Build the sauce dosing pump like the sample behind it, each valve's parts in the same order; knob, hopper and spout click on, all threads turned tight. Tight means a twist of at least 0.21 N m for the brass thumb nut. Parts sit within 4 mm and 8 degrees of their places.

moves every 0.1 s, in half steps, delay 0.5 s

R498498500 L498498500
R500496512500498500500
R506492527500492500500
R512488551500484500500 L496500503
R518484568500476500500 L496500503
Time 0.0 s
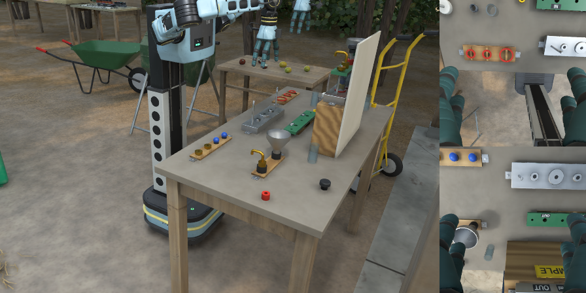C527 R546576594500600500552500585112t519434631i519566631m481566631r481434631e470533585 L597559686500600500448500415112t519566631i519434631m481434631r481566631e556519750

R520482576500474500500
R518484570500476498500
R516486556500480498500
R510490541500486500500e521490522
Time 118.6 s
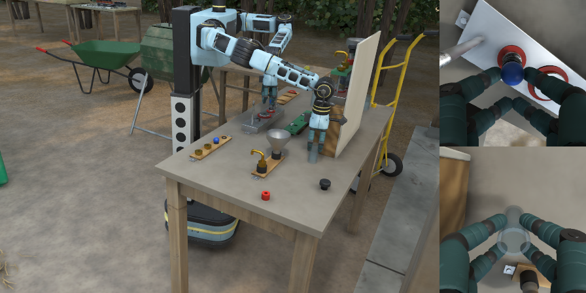C527 R590640537500600501469501405011t519487630i519515631m481516630r481486631e523564570 L560635644500600500503500400020t519517631i519482631m481493627r481507627e582559714

R467378537500462500500t500506498i500490496m500490497r500511496 Lt500502500i500499500m500490503r500510503
R442404567500454500500i500489496m500489496r500512495 Lm500492502r500508502
R428444599500448502500 L498490502r500505501
R427482623500442502500 L498474502
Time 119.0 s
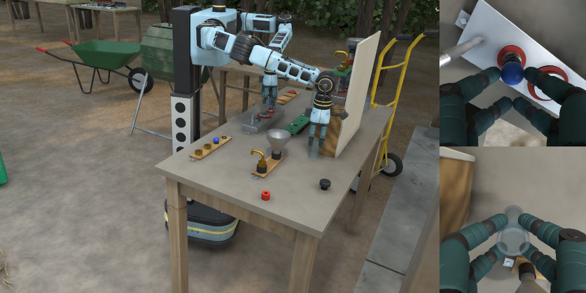C527 R590633537500600500471500404009t519488630i519513631m481516630r481486631e522560569 L560635644500600500503500400024t519520631i519479631m481491628r481508627e582559714

R441508641502440502500 L501452504500498500500t500502500i500498500m500496501r500504501
R460522651502438502500e470502494 L503426505500496500500
R475526656502438502500 L511410524500490500500m500497500
R486524660503436504500 L528408556500482500500
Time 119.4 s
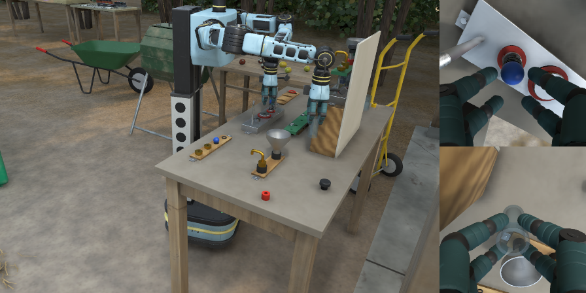C527 R585613542501600499492499400008t519488630i519513630m481515630r481486631e511551565 L560635644500600500503500400031t519523631i519476631m481480630r481519630e582559714

R490524661503438504500 L548428592500472500500
R494524660502442502500 L562462620500466500500
R497524656502446500500e568488521 L569494637500460502500
R497522646502454500500 L572516640502456502500
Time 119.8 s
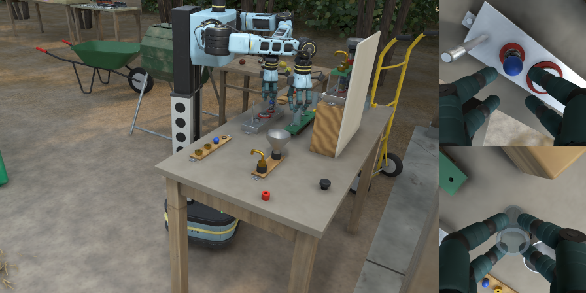C527 R575612565501600499527498404008t519488630i519513630m481515630r481486631e498552561 L560628644500600500504500400033t519525631i519476631m481476631r481523631e583555716

R496520629502462502500 L572526642502452502500e492508640
R496518607502472502500 L572530640502450500500e479508637
R495514585502480502500 L572532640502450500500
R497510564502486500500 L572532640502450500500
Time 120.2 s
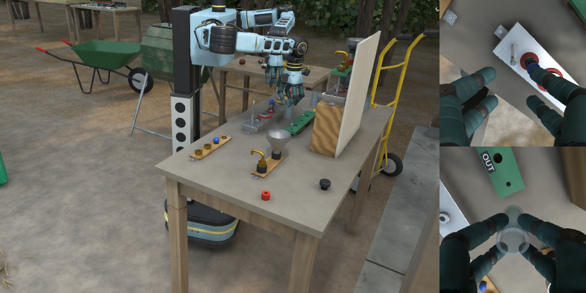C527 R573617592500600499560499420008t519488630i519513630m481515630r481486631e504551562 L567615657501600499518499402034t519525631i519475631m481475631r481524631e586548731

R497506544502492500500 L570532641502452500500
R497502527 L572532642502454500500
R499500513502498500500 L569532637502458500500
L566530629502462502500
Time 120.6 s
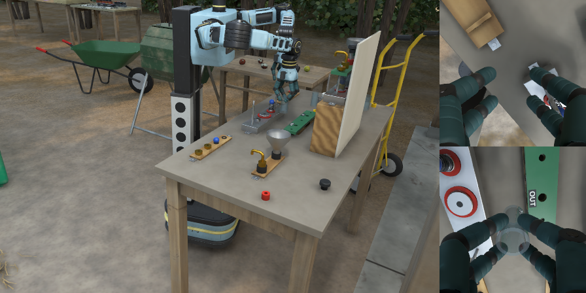C527 R573620615500600499578499437008t519488630i519513630m481515630r481486631e516549567 L580618681500600499545499411034t519525631i519475631m481475631r481524631e586549757

R498500500 L558528615502470500500
L549524598502478500500e459506541
L536520574502484500500e471504528
L525518550
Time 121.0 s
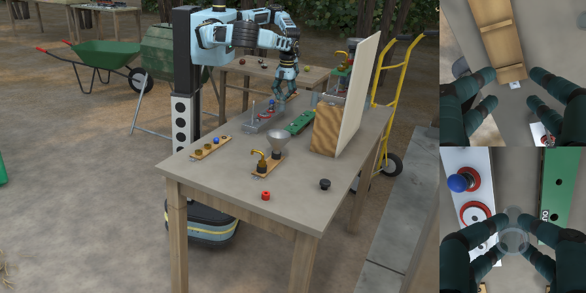C527 R573622624500600499582500443008t519488630i519513630m481515630r481486631e522549570 L593624706500600499568499427034t519525631i519475631m481475631r481524631e577553779

L512516528
L505514513502498500500
hold
hold
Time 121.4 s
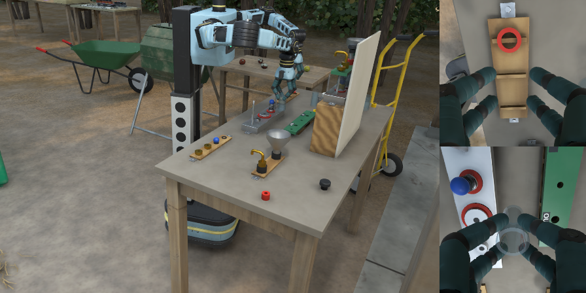C527 R573622624500600500582500443008t519488630i519513630m481515630r481486631e522549570 L604629726499600499581500442034t519525631i519475631m481475631r481524631e567557792

hold
L498500500
hold
R498500498
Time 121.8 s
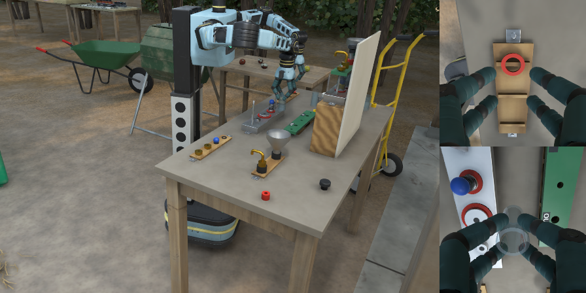C527 R573622624500600500582500443008t519488630i519513630m481515630r481486631e522549570 L608632733499600499584500445034t519525631i519475631m481475631r481524631e565557794

hold
R497500496
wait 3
L498520498
L498542498
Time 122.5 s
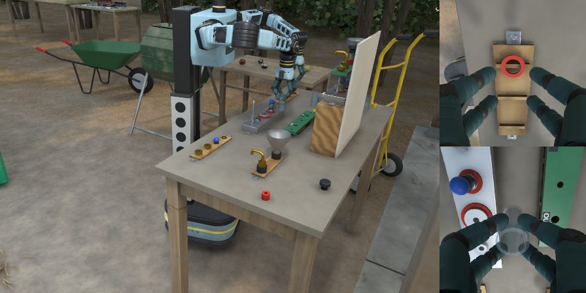C527 R573622624500600500582500443008t519488630i519513630m481515630r481486631e522549570 L608632733499600500584500446034t519525631i519475631m481475631r481524631e565557794

L498562498
L498568498t500495500i500505500m500504500r500495500
L498560498500500498500
L496546499t500495500i500505500m500504500r500494500
L496528499t500495500i500505500m500504500r500494500
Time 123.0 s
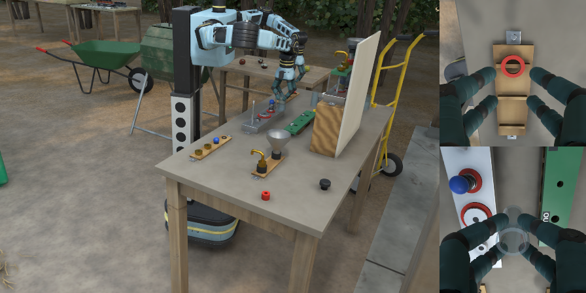C527 R573622624500600500582500443008t519488630i519513630m481515630r481486631e522549570 L608633733499600500584500446034t519525631i519475631m481475631r481524631e565558794

L496516501t500495500i500505500m500504500r500495500
L498506500t500495500i500505500m500504500r500494500
Lt500495500i500505500m500504500r500495500
Lt500495500i500505500m500504500r500494500
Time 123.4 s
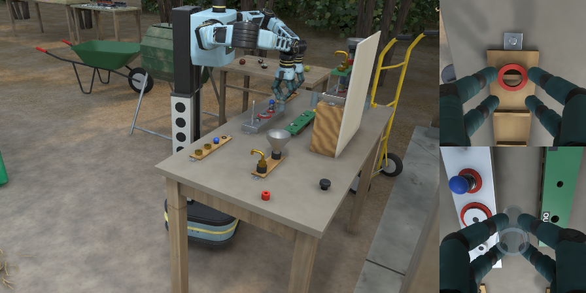C527 R573622624500600500582500443008t519488630i519513630m481515630r481486631e522549570 L608644733499600500584501446028t519522631i519478631m481477631r481522631e568561791

Lt500494500i500506500m500504501r500494500
Lt500494499i500506499m500504500r500494499
Lt500498499i500507499m500499500r500499499
Lt500497499i500504499m500503499r500496499
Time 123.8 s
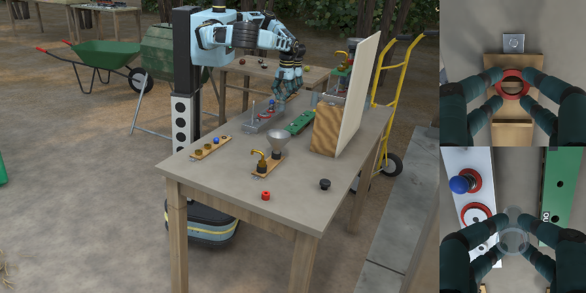C527 R573622624500600500582500443008t519488630i519513630m481515630r481486631e522549570 L608648733500600500584500446018t519517631i519482631m481481631r481516631e568562791

Lt500494498i500509497m500508497r500491497
Lt500491496i500514494m500513495r500486494
R498498502 L498500500t499490496i500516493m500515494r500484493
R491490514500496500500 L496486501
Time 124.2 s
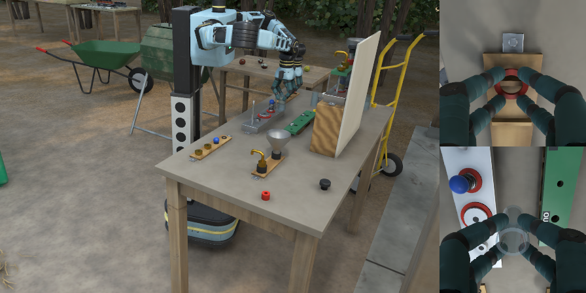C527 R573622624500600500582500443008t519488630i519513630m481515630r481486631e522549570 L608648733500600500584500446012t519512632i519484632m481484632r481512632e568562791

R482478530500490500500 L491472496500502500500
R470462551500478500500 L470462472500514500500
R459452568500468500500e522470520 L441462443500528500500e512484487
R453446577500460500500 L413462414500548500500e525482472
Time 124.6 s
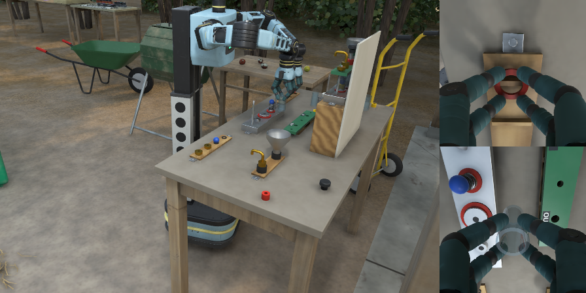C527 R573622624500600500582500443008t519488630i519513630m481515630r481486631e522549570 L608648733500600500584500446010t519511631i519485632m481484631r481512632e568562791

R453446579500456500500 L397460397500564500500
R457452570500462500500 L390460392500574500500
R465458558500470502500 L394460393500574500500
R472468544502480502500 L407466407500562500500
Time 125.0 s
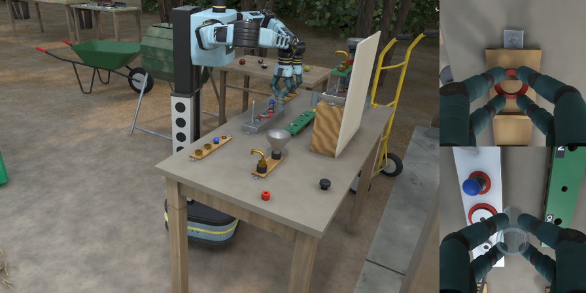C527 R571619628500600500585500448008t519488630i519513630m481515630r481486631e523548571 L606644732500600500583500444010t520511631i519485632m481484631r481512632e567561792

R480478531502486502500 L421472422500548502500
R486486519 L439480443498532502500e529486445
R492492512 L457484458498520502500
L472490475
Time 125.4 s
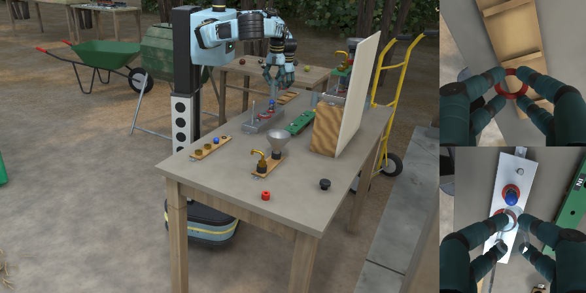C527 R563610642501600499595499470008t519488630i519513630m481515630r481486631e528542576 L590638715500600500559500419010t520511631i519485632m481484631r481512632e573558785

R496498503 L485494485498506500500
hold
L496498499
hold
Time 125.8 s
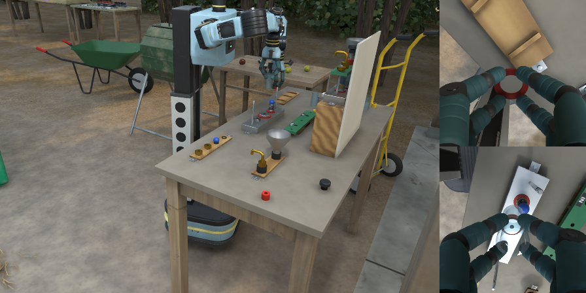C527 R559605648500600500598500480008t519488630i519513630m481515630r481486631e530540579 L576632701501600501530501405010t520511631i519485632m481484631r481512632e581556773

hold
hold
hold
hold
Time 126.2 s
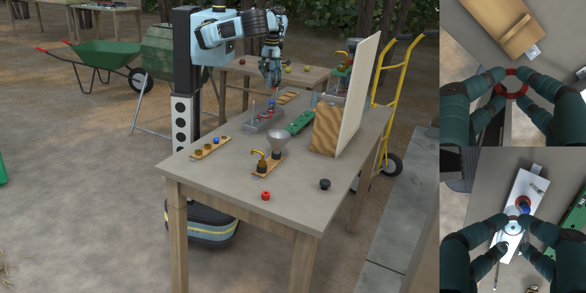C527 R559605649500600500598500480008t519488630i519513630m481515630r481486631e530540579 L572631697500600500525500403010t520511631i519485632m481484631r481512632e582555770

L498500498
hold
L498500498
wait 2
B501501497
B502504489
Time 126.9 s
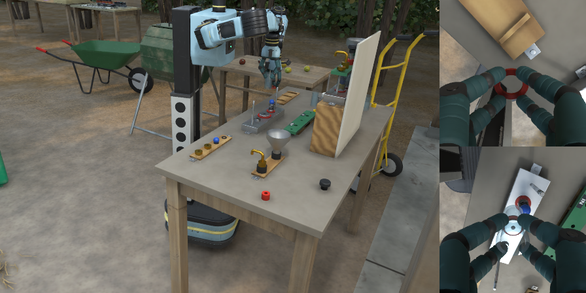C527 R559605649500600500598500480008t519488630i519513630m481515630r481486631e530540579 L572631697500600500525500403010t520511631i519485632m481484631r481512632e582555770

B504508478
B507513465
B510517454
B513520444
B514522436
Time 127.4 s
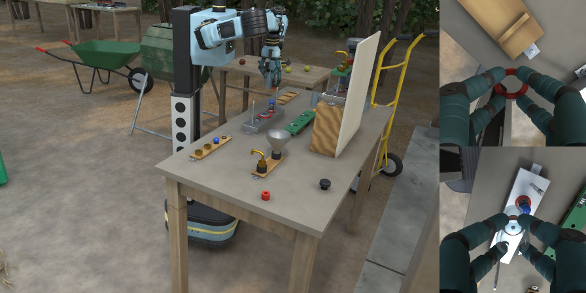C527 R559605649500600500598500479008t519488630i519513630m481515630r481486631e530540579 L572631697500600500525500403010t520511631i519485632m481484631r481512632e583555770

B516525429
B517527425
B518528422
B518527420
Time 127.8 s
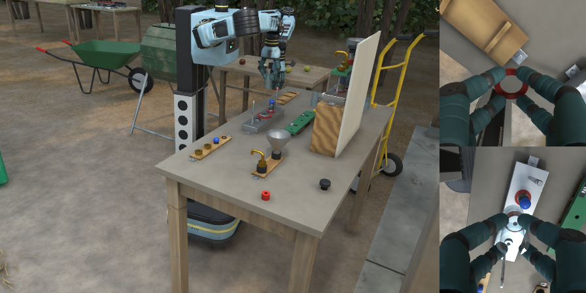C527 R559605646500600500595500469008t519488630i519513630m481515630r481486631e524540579 L577631692500600500514500401010t520511631i519485632m481484631r481512632e594555764

B518527420
B517527423
B516525429
B514523435
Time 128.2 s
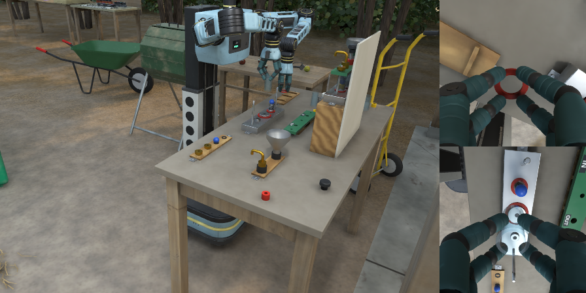C527 R558605640500600500586500449008t519488630i519513630m481515630r481486631e510540582 L586631681500600500492500400010t520511631i519485632m481484631r481512632e616555749

B512520443
B510517452
B508513463
B505509475
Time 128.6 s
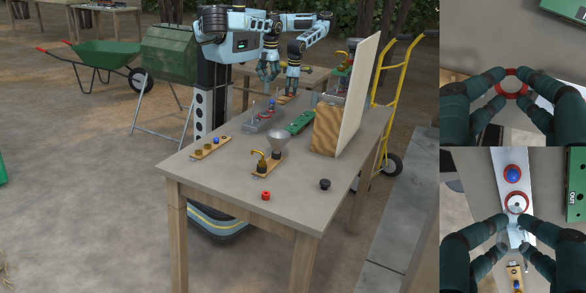C527 R555605633500600500572500431008t519488630i519513630m481515630r481486631e495540588 L592631667500600500470500405010t520511631i519485632m481484631r481512632e637555726

B503504487
hold
hold
hold
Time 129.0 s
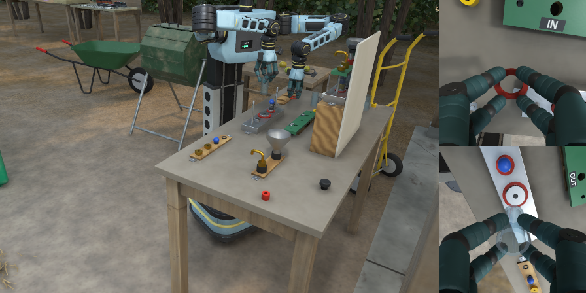C527 R552605630500600500560500420008t519488630i519513630m481515630r481486631e485540595 L594631657500600500455500411010t520511631i519485632m481484631r481512632e648555706

hold
hold
R483500487500506500500
R461500469500512500500 L498496500
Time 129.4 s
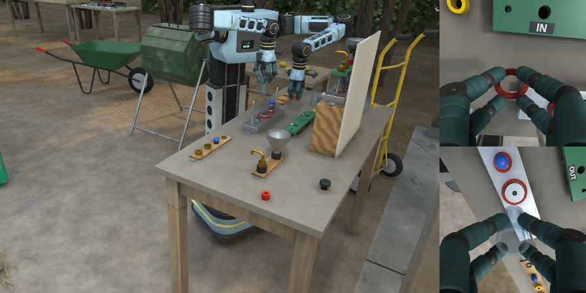C527 R551605629500600500558500418008t519488630i519513630m481515630r481486631e482540597 L594631654500600500452500412010t520511631i519485632m481484631r481512632e651555700

R433498444500524500500 L489482494
R411498426498534500500 L474466485
R388498415498548500500 L449462461500502500500
R370500413498560500500 L424472440502504500500
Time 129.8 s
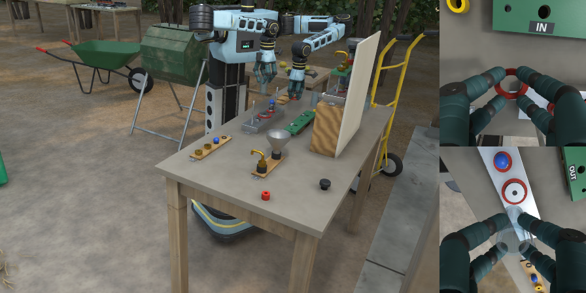C527 R551605628500600500558500418008t519488630i519513630m481515630r481486631e482540597 L594631654500600500452500412010t520511631i519485632m481484631r481512632e651555700

R355500422500570500500 L399490419502506500500
R345500434500574500500 L383504408500506500500
R346500454498570502500 L376514403498506500500e393512379
R351498470498564502500 L376520403498506500500
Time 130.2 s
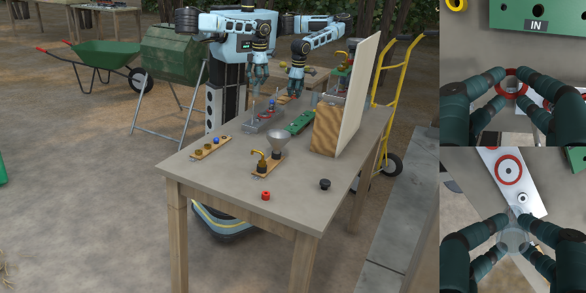C527 R540605618500600500544500410008t519488630i519513630m481515630r481486631e469543598 L591628653500600499452499412010t520511631i519485632m481484631r481512632e650554699

R370498486499550504500 L383524406
R392498494499538504500 L392526414496504503500
R422498498501524504500 L410532429496504503500
R445498499500516502500e481530549 L431536443
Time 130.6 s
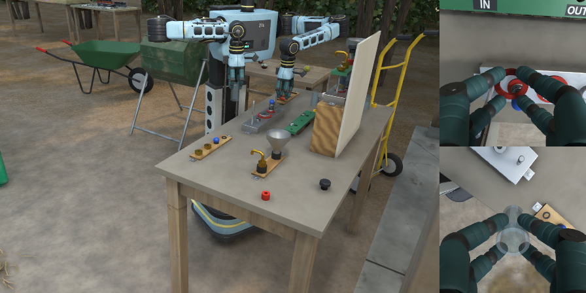C527 R515605604502600501505500400008t519488630i519513630m481515630r481486631e441553610 L574626638500600501449501414010t520511631i519485632m481484631r481512632e639553680

R465498499 L458538464
R480498502498504502500 L478536480
L493528493
R498498502 L500518500
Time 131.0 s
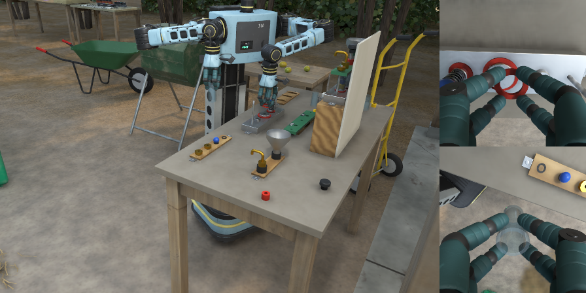C527 R492605601501600500476500403008t519488630i519513630m481515630r481486631e424564630 L553630622500600502447502415010t520511631i519485632m481484631r481512632e618557663

hold
hold
hold
hold
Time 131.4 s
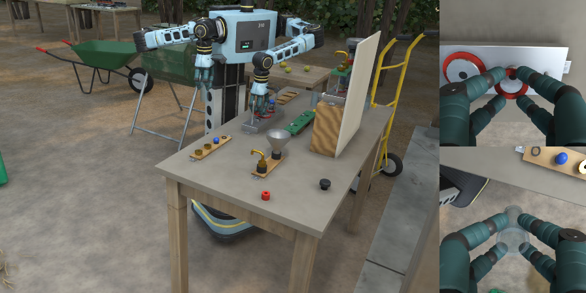C527 R486605601501600500471500404008t519488630i519513630m481515630r481486631e422568638 L545637615500600501446501416010t520511631i519485632m481484631r481512632e607562658

hold
R503498504 L503498504
R503496505
hold
hold
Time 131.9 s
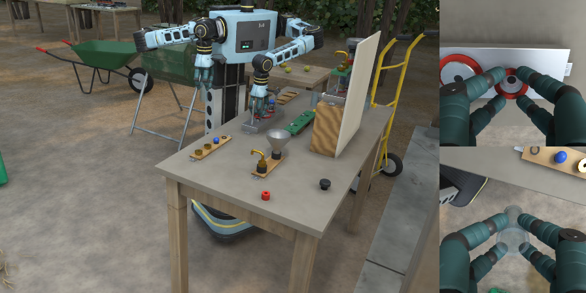C527 R486605601500600500470500404008t519488630i519513630m481515630r481486631e422569638 L545639615500600500446500416010t520511631i519485632m481484631r481512632e606564658

hold
L499508504
L499516504
L499520504
L500518502
L500516502
